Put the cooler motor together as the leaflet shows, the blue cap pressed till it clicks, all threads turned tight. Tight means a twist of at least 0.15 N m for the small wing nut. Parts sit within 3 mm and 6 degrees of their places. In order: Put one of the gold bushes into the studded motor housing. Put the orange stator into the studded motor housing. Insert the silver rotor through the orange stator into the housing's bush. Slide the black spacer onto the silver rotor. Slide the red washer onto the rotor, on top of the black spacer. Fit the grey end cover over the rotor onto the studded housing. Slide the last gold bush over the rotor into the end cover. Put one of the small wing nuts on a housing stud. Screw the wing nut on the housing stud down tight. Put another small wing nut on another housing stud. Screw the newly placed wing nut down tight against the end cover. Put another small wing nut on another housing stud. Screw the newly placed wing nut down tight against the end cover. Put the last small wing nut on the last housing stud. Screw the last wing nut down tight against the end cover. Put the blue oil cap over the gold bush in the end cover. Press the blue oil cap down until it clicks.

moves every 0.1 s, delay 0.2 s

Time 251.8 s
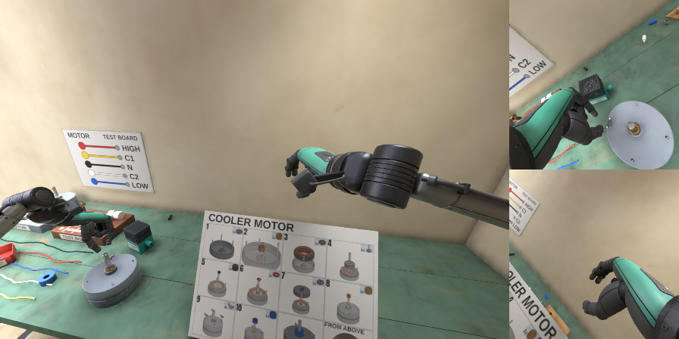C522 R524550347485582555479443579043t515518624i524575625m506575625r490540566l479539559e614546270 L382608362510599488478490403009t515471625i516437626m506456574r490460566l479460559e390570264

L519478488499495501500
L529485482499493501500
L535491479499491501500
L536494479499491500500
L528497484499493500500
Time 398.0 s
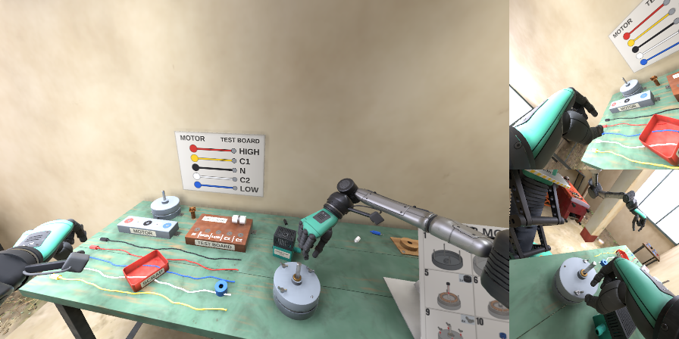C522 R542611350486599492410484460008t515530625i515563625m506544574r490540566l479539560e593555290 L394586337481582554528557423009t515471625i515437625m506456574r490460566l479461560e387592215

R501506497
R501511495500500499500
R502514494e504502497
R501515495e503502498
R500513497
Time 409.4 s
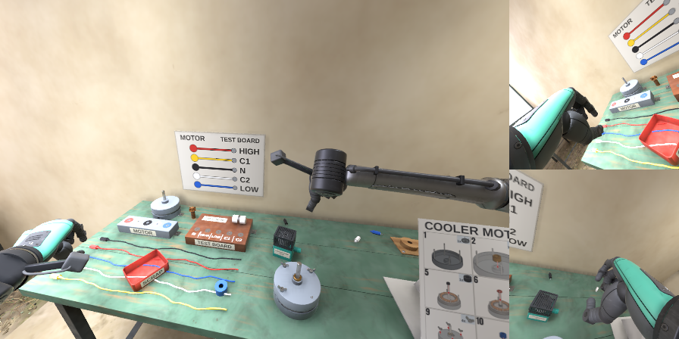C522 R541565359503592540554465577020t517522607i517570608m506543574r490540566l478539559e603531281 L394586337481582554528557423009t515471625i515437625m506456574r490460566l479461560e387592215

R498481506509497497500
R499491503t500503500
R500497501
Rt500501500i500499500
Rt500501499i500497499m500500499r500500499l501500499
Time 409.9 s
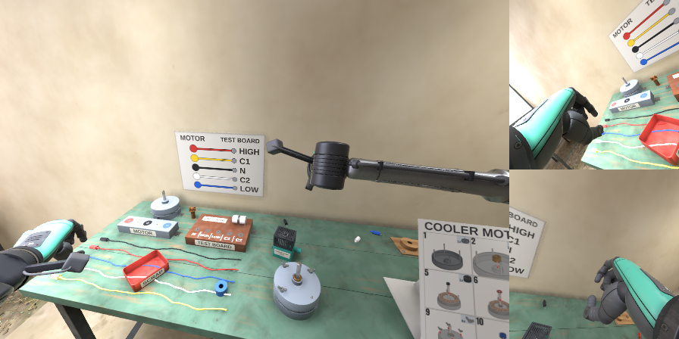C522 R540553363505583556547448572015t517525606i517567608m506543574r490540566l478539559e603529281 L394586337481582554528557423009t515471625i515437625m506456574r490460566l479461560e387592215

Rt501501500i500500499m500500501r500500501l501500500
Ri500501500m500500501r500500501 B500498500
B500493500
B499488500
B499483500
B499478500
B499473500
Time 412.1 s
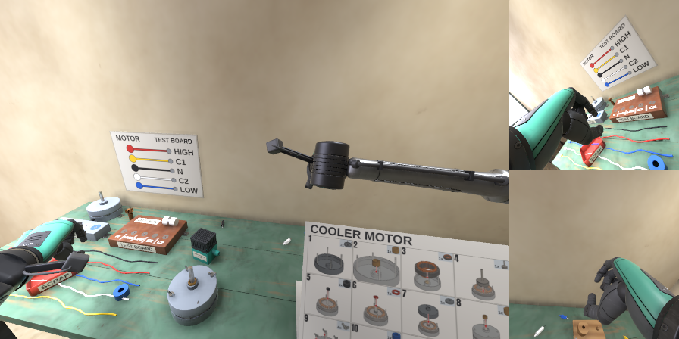C522 R540553363505583556547448572013t518527606i517567608m506543575r490540567l479539559e603529281 L394586337481582554528557423009t515471625i515437625m506456574r490460566l479461560e387592215

B497437500
B497438500
B497439500
B498441500
B498443500
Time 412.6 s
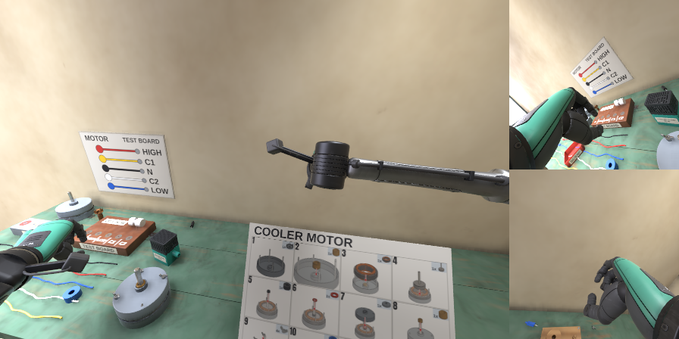C522 R540553363505583556547448572013t518527606i517567608m506543575r490540567l479539559e603529281 L394586337481582554528557423009t515471625i515437625m506456574r490460566l479461560e387592215

B498446500
B498448500
B498451500
B498455500
B498459500
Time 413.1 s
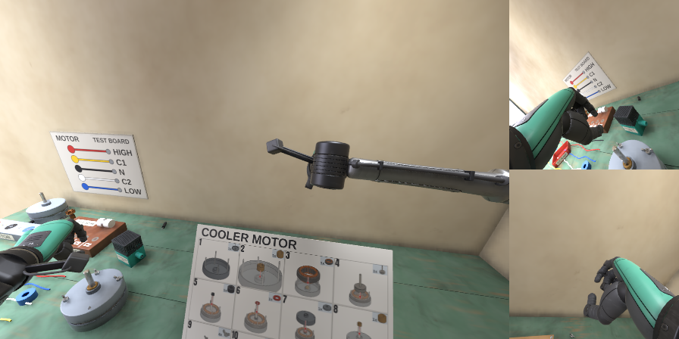C522 R540553363505583556547449572013t518527606i517567608m506543575r490540567l479539559e603529281 L394586337481582554528557423009t515471625i515437625m506456574r490460566l479461560e387592215

B498463500
B498467500
B499471500
B499475500
B499480500
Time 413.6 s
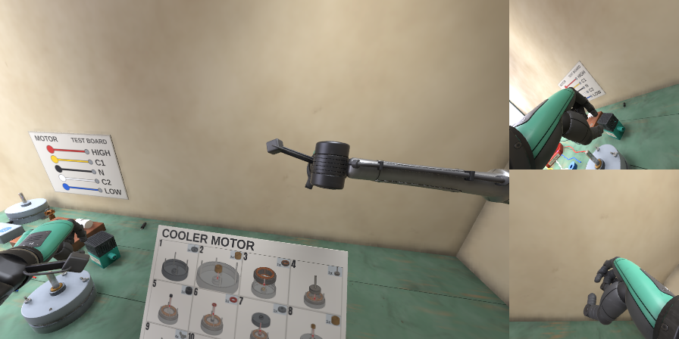C522 R540553363505583556547449572013t518527606i517567608m506543575r490540567l479539559e603529281 L394586337481582554528557423009t515471625i515437625m506456574r490460566l479461560e387592215

B499486500
B500491500
B500495500
hold
hold
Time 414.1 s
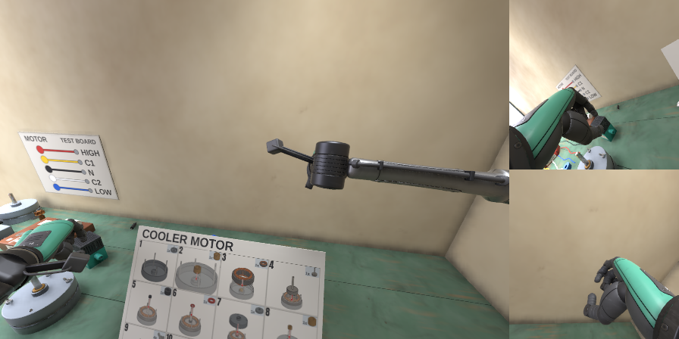C522 R540553363505583556547449572013t518527606i517567608m506543575r490540567l479539559e602529281 L394586337481582554527557423009t515471625i515437625m506456574r490460566l479461560e386592215

hold
hold
R502506503499500500500
R504514507497500500500
R508526512494499500500
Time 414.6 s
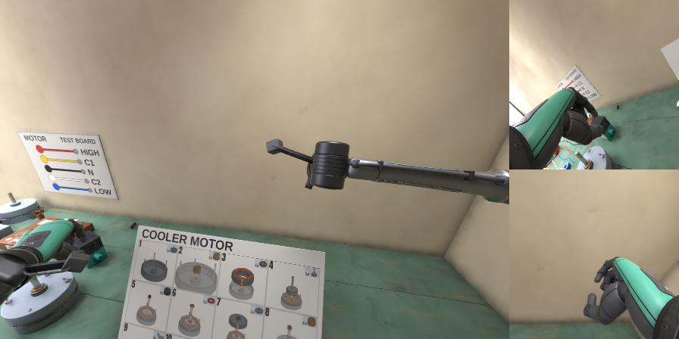C522 R540553363505583556547448572013t518527606i517567608m506543575r490540567l479539559e603529281 L394586337481582554528557423009t515471625i515437625m506456574r490460566l479461560e387592215

R510536516491499501500
R512542520490499501500e500511503
R513545521490499501500e498510504
R512546520490499500500e497511505
R508546517490498500500e493512508
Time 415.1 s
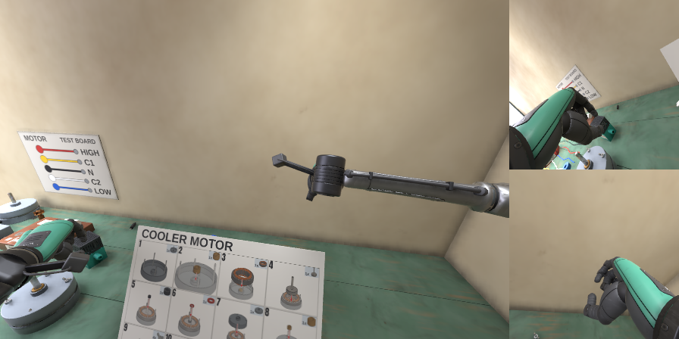C522 R544569370504589545546458578013t518527606i517567608m506543575r490540567l479539559e603534282 L394586337481582554528557423009t515471625i515437625m506456574r490460566l479461560e387592215

R499547512489498501500e489512511
R492547507489499501500e484512514
R485547502490499500500e483513514
R480546499490499501500e481514514
R478548498489499501500e477516515
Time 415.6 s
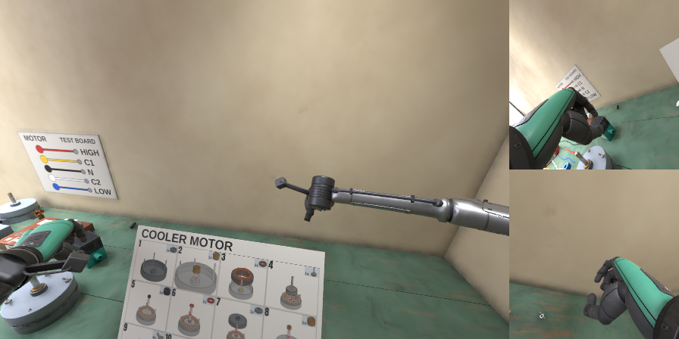C522 R546595377502596526545476586013t518527606i517567608m506543575r490540567l479539559e598540287 L394586337481582554528557423009t515471625i515437625m506456574r490460566l479461560e387592215

R479546500490499501500e475516514
R481543505490499500500
R484539509491499500500
R488528510494499501500
R494516509496499501500
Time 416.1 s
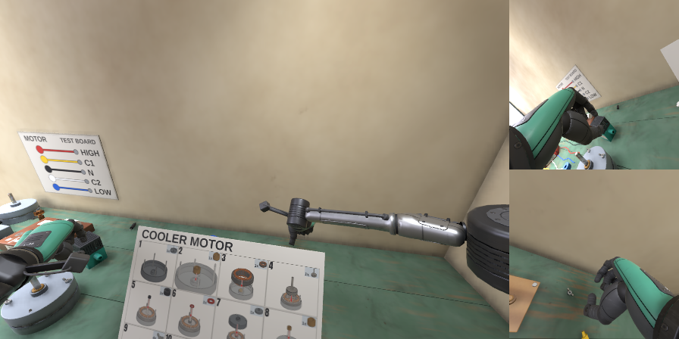C522 R535621377501600507543493590013t518527606i517567608m506543575r490540567l479539559e585549295 L394586337481582554528557423009t515471625i515437625m506456574r490460566l479461560e387592215

R498506506
hold
hold
hold
R500503500
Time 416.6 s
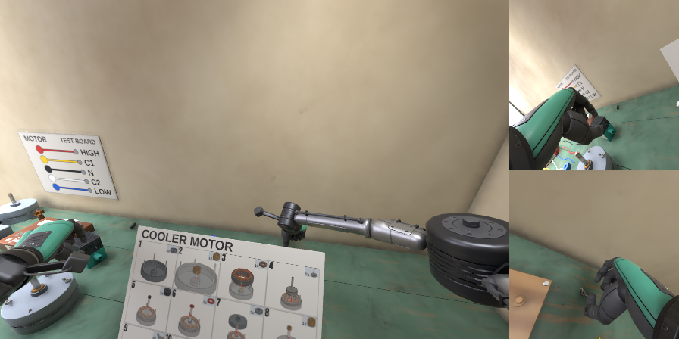C522 R532629380500600500542500591013t518527606i517567608m506543575r490540567l479539559e577554298 L394586337481582554528557423009t515471625i515437625m506456574r490460566l479461560e387592215

R500507500500501499500
R500513499500502499500
R501517500
R501520500500501500500
R501519500e494506501
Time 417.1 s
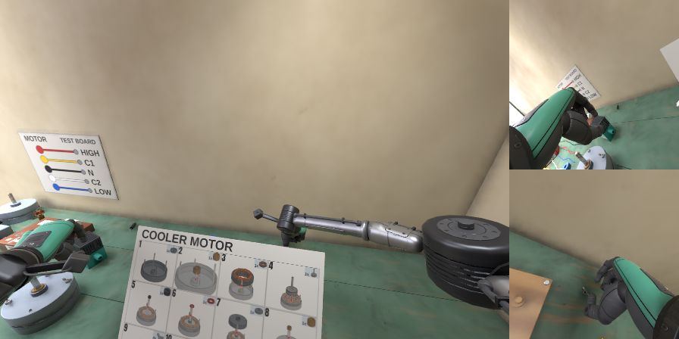C522 R532632380501600500543500590013t518527606i517567608m506543575r490540567l479539559e576555298 L394586337481582554528557423009t515471625i515437625m506456574r490460566l479461560e387592215

R500515499
R500510500501501500500
R500506500
R500503500500500500500
R500502500
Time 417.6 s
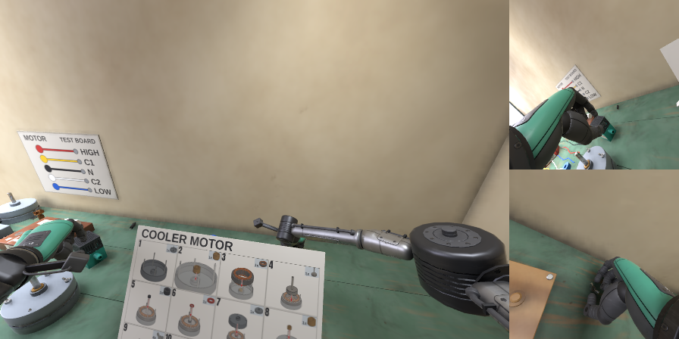C522 R532641380500600500545500589013t518527606i517567608m506543575r490540567l479539559e573559298 L394586337481582554528557423009t515471625i515437625m506456574r490460566l479461560e387592215

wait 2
R500501499
R500500499t500503500i500498501
Rt500505501i500496501
hold
Rt500503500i501495500
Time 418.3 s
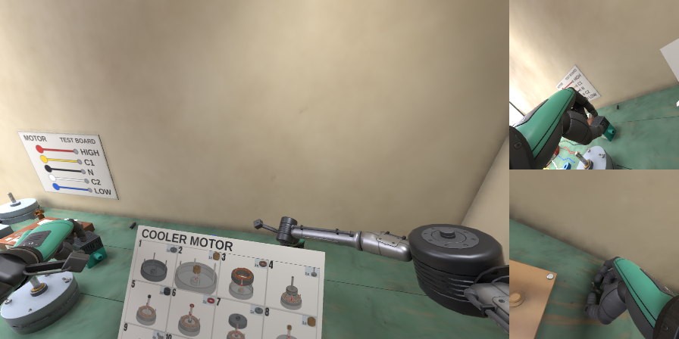C522 R532641380500600500545500589011t518529606i518566607m506543575r490540567l479539559e573559298 L394586337481582554528557423009t515471625i515437625m506456574r490460566l479461560e387592215

Ri501495500
Ri501495500
Rt500502500i500496500
Rt500503500i500496500
Rt500503500i500496501
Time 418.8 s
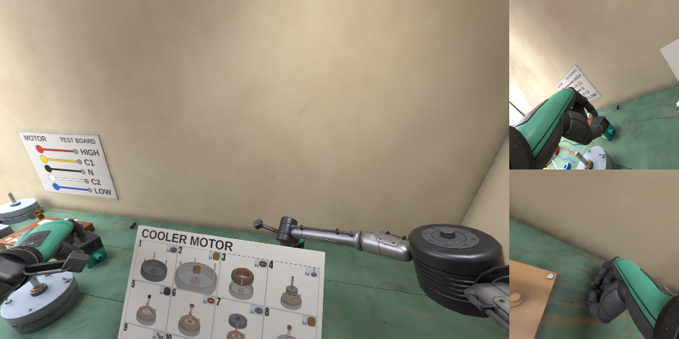C522 R532641380500600500545500589003t518533606i519559607m506543575r490540567l479539559e573559298 L394586337481582554528557423009t515471625i515437625m506456574r490460566l479461560e387592215

Rt500499500i500499500m500500499r500500499
R500501500t500502498i500498498m500500498r500500498l500500499
Ri501497498m500500497r500500497l500500497
Rt501504498m500500497r500500497
Rm500500497r500500497l501500497
Ri500497499m500500497r500500497
